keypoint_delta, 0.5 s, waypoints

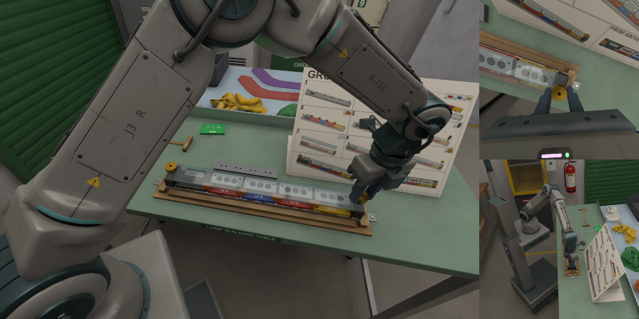R 292 427 315, 0 100 -1, 97 0 23, 30. Base. Camera 509, 1 71 71, 100 -1 0

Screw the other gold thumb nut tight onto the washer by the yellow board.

R501499500535501529463501472 B500500500
